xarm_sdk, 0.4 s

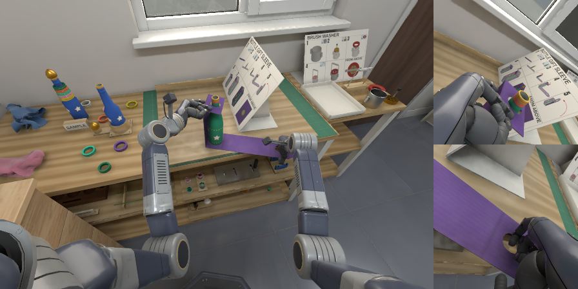R 636 -193 749, 0 0 -100, 100 -5 0, 29, tips 16 16 107, 16 78 108, 6 43 75, -10 40 66, -22 39 60. L 640 105 963, 46 -83 -31, -87 -49 3, 22, tips 22 -44 80, 17 -48 125, 4 -113 125, -12 -106 122, -29 -88 109. Base. Head 7 49. Camera 111 10 1393, 65 8 -76, 13 -99 0
right.set_servo_cartesian([636.1, -192.6, 748.5, -179.9, 0.0, 87.1])
right.set_gripper_position(260)
right.move_thumb(15.7, 16.1, 107.0)
right.move_index(16.1, 77.5, 107.8)
right.move_middle(6.1, 43.4, 74.6)
right.move_ring(-9.8, 40.2, 66.4)
right.move_little(-21.6, 39.3, 59.7)
left.set_servo_cartesian([639.9, 105.0, 963.1, 174.7, -71.7, -55.7])
left.set_gripper_position(194)
left.move_thumb(21.5, -43.9, 80.3)
left.move_index(17.1, -48.4, 124.7)
left.move_middle(4.0, -113.2, 124.6)
left.move_ring(-12.1, -106.4, 121.6)
left.move_little(-29.0, -87.7, 109.0)
base.move(0.0, 0.0, 0.0)
head.move(7.2, 49.0)

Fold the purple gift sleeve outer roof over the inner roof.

right.set_servo_cartesian([636.9, -192.8, 743.0, -180.0, 0.0, 87.1])
right.set_gripper_position(259)
right.move_thumb(15.7, 16.0, 106.9)
right.move_index(16.0, 77.3, 108.0)
right.move_middle(6.1, 43.4, 74.7)
right.move_ring(-9.8, 40.3, 66.9)
right.move_little(-21.5, 39.3, 59.8)
left.set_servo_cartesian([640.0, 104.9, 962.8, 174.6, -71.7, -55.6])
left.set_gripper_position(193)
left.move_thumb(21.5, -43.8, 80.0)
left.move_index(17.0, -48.7, 125.0)
left.move_middle(4.1, -113.1, 124.8)
left.move_ring(-12.0, -106.3, 121.6)
left.move_little(-28.8, -87.2, 109.4)
